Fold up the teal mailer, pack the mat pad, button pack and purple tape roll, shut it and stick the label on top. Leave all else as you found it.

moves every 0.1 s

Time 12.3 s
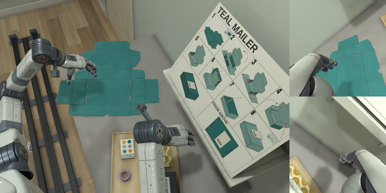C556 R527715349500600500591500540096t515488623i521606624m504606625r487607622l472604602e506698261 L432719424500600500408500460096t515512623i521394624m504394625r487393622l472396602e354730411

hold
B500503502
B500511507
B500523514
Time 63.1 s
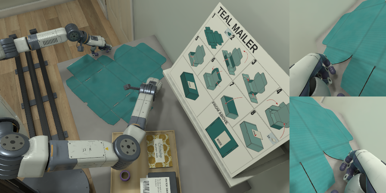C556 R508770441503599512524488596027t516518607i516576608m506544575r490540567l479539560e483705335 L441770506512599503405512473027t516482606i516424607m506456574r490460566l479461560e337718466

R500502500 L500503500
hold
hold
hold
R501502500 L500502500
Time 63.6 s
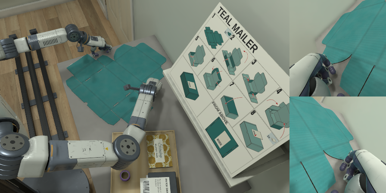C556 R508770441503599512524488596027t516518607i516576608m506544575r490540567l479539560e482706335 L441770506512599504405512473027t516482606i516424607m506456574r490460566l479461560e337718466

R500504500 L500504500
R500505500 L500505500
R500505500 L500505500
R500505500 L500505500
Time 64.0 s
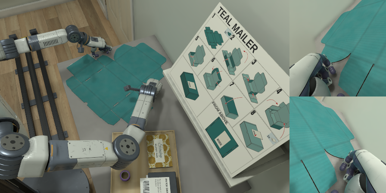C556 R508772441503599512524488596027t516518607i516576608m506544575r490540567l479539560e482706335 L441772506512599504405512473027t516482606i516424607m506456574r490460566l479461560e338719465

R500505500 L500505500
R500500500 L500499500
hold
hold
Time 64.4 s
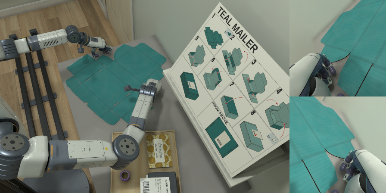C556 R508772441503599512524488596027t516518606i516576608m506544575r490540567l479539560e482706335 L441772506512599504404512473027t516482606i516424607m506456574r490460566l479461560e338719465

L500500500
hold
hold
R500501501500499500500 L500501501
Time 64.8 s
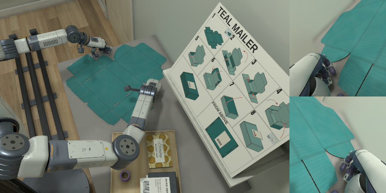C556 R508772441503599512524488596027t516517607i516576608m506544575r490540567l479539560e482706335 L441772506512599504405512473027t516482606i516424607m506456574r490460566l479461560e338719465

L500502501500499500500
R498501502 L502502498
R496501504501500500500 L505501496
R494501506 L506501494
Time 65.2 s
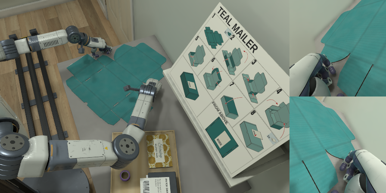C556 R508772442503599512523488596027t516517606i516576608m506544575r490540567l479539560e482707336 L441772506512599504405512472027t516482606i516424607m506456574r490460566l479461560e338719465

R494501506 L506501495t501500500
R495500505500500500500t502500500 L505500496
R496499504 L504499497499500499500t503500500
R497497503t505501500 L504497497
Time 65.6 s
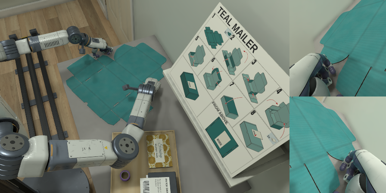C556 R507772443503599512523488596028t513517607i516576608m506544575r490540567l479539560e481707336 L442772505511599504405512472028t513483607i516424607m506456574r490460566l479461560e339719465

R497494503 L503494497t505500500
R496489504t506501499 L504489496
R495483505t507502499 L505484495t506499500
R492478508 L508479492t507499499
